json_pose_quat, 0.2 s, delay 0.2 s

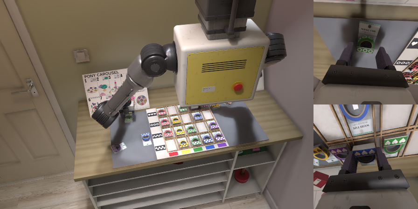R 386 -30 62, 0 0 -100, -8 100 0, 50. L 352 403 56, 0 0 -100, -7 -100 0, 60. Base. Camera -792 287 1183, 73 -5 -68, -11 -99 -5
{"right": {"position": [0.386, -0.030, 0.062], "rotation": [0.000, -0.039, 0.999, -0.001], "gripper": 0.050}, "left": {"position": [0.352, 0.403, 0.056], "rotation": [0.000, 0.999, -0.035, 0.000], "gripper": 0.060}, "base": [0.000, 0.000, 0.000]}

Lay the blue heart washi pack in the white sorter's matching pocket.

{"right": {"position": [0.386, -0.030, 0.042], "rotation": [0.000, -0.037, 0.999, -0.001], "gripper": 0.049}, "left": {"position": [0.353, 0.401, 0.034], "rotation": [-0.002, 1.000, -0.031, -0.004]}}
